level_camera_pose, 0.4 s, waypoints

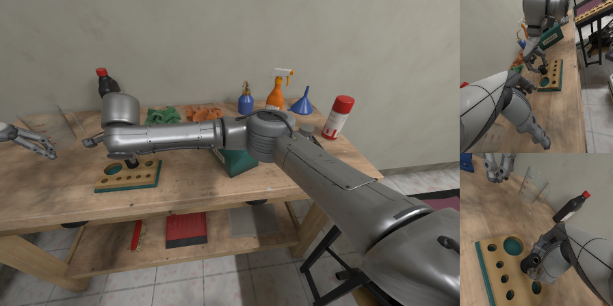R -332 421 446, 0 100 2, -68 -1 73, 28, tips 15 27 134, 26 71 135, 7 71 136, -11 47 60. L -533 343 331, 0 100 1, -73 1 -68, 104, tips 9 10 133, 25 -112 135, 6 -113 135, -11 -113 131. Base. Head -8 42. Camera 646, 0 67 74, 100 0 0
R417605362500600502432499573028t500500500i500500500m500500500r500500500 L367586333500600501427501432104t500500500i500500500m500500500r500500500 B500500500 E500500

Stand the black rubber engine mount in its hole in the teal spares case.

R417607362500600503432498573013t500517496i499492498m499492497
